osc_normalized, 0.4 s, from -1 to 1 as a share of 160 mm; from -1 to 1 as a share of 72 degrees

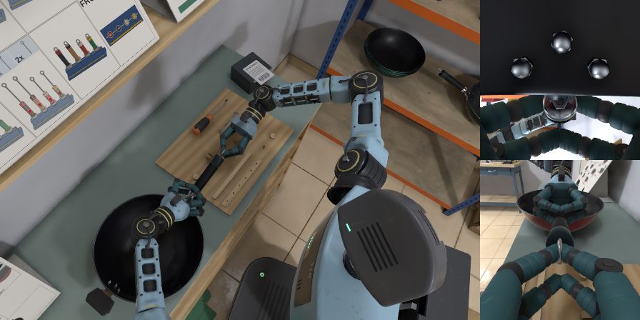R 429 -272 138, 25 92 -31, 97 -25 4, 0, tips 19 -2 130, 19 2 131, -19 6 130, -19 -4 130. L 465 -136 114, -24 -90 -37, 97 -26 0, 19, tips 19 18 108, 19 -18 107, -19 -4 107, -19 4 106. Base. Camera 275 225 1090, 9 -46 -88, -93 -36 9

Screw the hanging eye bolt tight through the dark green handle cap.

[0.000, -0.003, 0.000, 0.000, 0.002, -0.001, 0.42, 0.000, -0.248, 0.071, 0.000, 0.322, 0.121, 0.000, 0.274, 0.109, 0.000, -0.283, 0.111, 0.000, 0.000, 0.000, 0.000, 0.000, 0.000, 0.92, 0.000, 0.000, 0.000, 0.000, 0.000, 0.000, 0.000, 0.000, 0.000, 0.000, 0.000, 0.000, 0.000, 0.000, 0.000]
